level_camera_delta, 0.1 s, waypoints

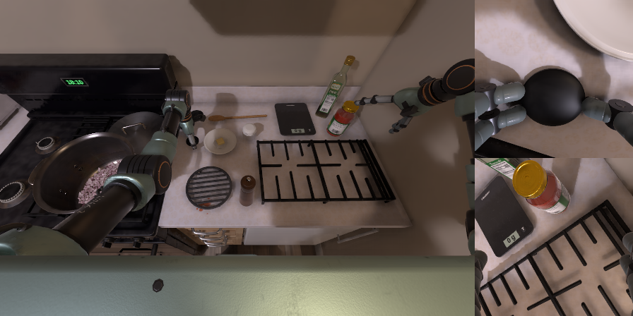R 466 431 445, -9 89 45, 82 32 -47, 126, tips 0 -75 146, 12 74 147, -12 74 147. L -209 663 520, 0 100 0, 37 0 -93, 49, tips 0 33 132, 12 -33 134, -12 -33 134. Base. Head 0 57. Camera 1582, 0 84 54, 100 0 0

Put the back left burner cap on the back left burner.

R499500500500499499500i500500500m500500500 L500500500500501500485t500498499i500502499m500501500 E504500
